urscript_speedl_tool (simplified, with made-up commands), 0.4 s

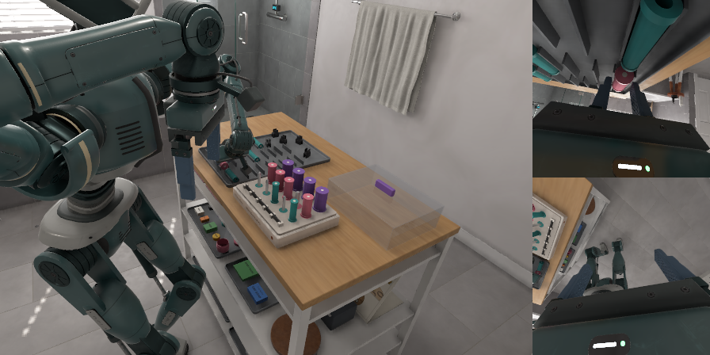R -89 283 463, 0 100 0, -18 0 -98, 110. L -129 625 1097, -35 71 61, -87 0 -50, 33. Base. Camera 662, 2 53 85, 100 -5 0

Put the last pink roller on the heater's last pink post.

right: speedl(in_tool([0.000, 0.000, 0.000, 0.00, 0.00, 0.00]), a=5)
right: rq_move(0)
left: speedl(in_tool([0.009, 0.001, 0.008, 0.00, 0.00, 0.00]), a=5)
left: rq_move(179)
set_base([0.000, 0.000, 0.000])
